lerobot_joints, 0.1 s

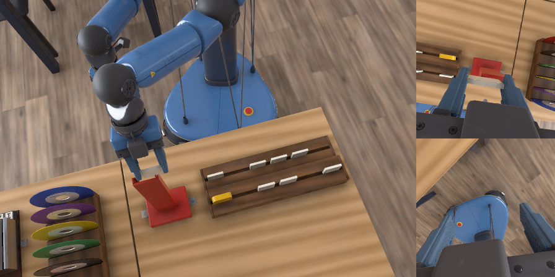R joints 4 -7 122 0 -110 7, 395 -241 203, 8 -1 -100, -21 -98 -1, 94. L joints -32 48 67 -20 -98 45, 674 -74 368, 40 14 -91, 31 -95 -1, 49. Torso joints 786. Base. Camera 910 124 1107, -39 -10 -92, -7 99 -8
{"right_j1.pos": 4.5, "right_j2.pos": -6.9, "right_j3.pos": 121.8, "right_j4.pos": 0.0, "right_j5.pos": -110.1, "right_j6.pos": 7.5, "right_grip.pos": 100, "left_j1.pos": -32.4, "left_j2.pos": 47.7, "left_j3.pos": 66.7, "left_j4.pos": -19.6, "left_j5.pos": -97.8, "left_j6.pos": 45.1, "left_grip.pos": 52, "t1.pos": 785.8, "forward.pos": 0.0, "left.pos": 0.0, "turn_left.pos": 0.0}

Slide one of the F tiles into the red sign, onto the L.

{"right_j1.pos": 4.4, "right_j2.pos": -6.9, "right_j3.pos": 121.8, "right_j4.pos": 0.0, "right_j5.pos": -110.1, "right_j6.pos": 7.5, "right_grip.pos": 100, "left_j1.pos": -33.8, "left_j2.pos": 50.1, "left_j3.pos": 61.2, "left_j4.pos": -19.6, "left_j5.pos": -94.9, "left_j6.pos": 47.3, "left_grip.pos": 42, "t1.pos": 785.8, "forward.pos": 0.0, "left.pos": 0.0, "turn_left.pos": 0.0}
